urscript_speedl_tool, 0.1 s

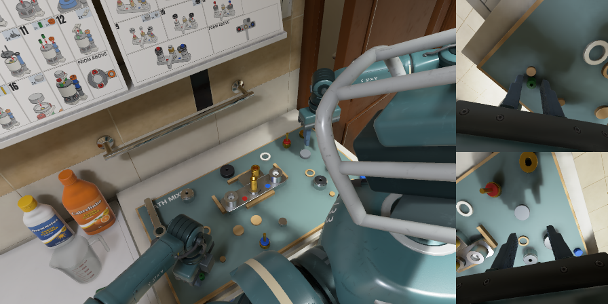R 209 721 728, 0 100 0, 96 0 27, 50. L -144 794 341, 0 100 0, 41 0 91, 30. Base. Camera 1661, -7 72 69, 100 9 0

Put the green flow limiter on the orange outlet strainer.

speedl(in_tool([0.000, 0.000, 0.000, 0.00, 0.00, 0.00]), a=5) # right
rq_move(138) # right
speedl(in_tool([0.000, 0.000, 0.000, 0.00, 0.00, 0.00]), a=5) # left
rq_move(251) # left
set_base([0.000, 0.000, 0.00])
